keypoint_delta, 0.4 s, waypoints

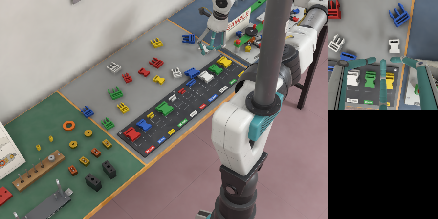R 172 1312 1447, -12 99 9, 93 8 37, 36, tips 0 -29 200, 25 15 200, 14 -8 183. Camera 1362, -1 76 65, 100 1 0

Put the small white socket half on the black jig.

R480514561509503496499500496t500500500i500500500m500500500
